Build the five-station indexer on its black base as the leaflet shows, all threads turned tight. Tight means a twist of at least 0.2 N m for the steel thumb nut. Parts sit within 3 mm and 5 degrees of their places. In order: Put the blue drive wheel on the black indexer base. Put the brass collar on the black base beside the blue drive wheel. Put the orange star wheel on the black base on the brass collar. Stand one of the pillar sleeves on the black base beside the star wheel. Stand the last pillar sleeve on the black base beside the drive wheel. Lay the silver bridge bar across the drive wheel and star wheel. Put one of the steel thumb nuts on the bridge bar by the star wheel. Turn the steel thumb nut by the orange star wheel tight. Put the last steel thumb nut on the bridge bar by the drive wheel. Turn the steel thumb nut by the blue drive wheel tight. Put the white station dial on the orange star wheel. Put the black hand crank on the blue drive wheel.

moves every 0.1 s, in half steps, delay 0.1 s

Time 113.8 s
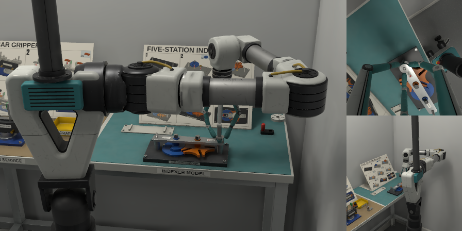C525 R534672572500600500411500455029t500479699i517510700m482511699e571600491

R497498496501332498500
R499498497501332498500t500499500m499501500
R497498496500332500500
R496496498500332500500e499504493
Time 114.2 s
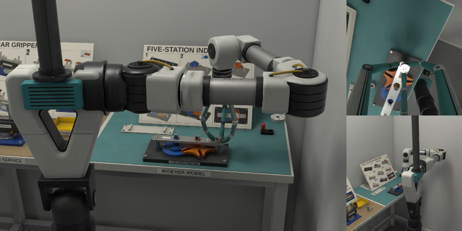C525 R534672572500600500490500400032t500478699i519511700m481511699e571600491

R496496498500332500500
R498496499500332500500
R498496499500332500500
R498498499501332498500e499504497
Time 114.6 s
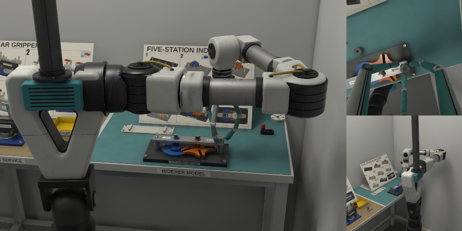C525 R534672572500600500571500430032t500478699i519511700m480511699e571600492

R498498499501332498500
R496498498500332500500
R497498496500332500500
R497498496500332500500t500502500i497498500m502499500e497506496
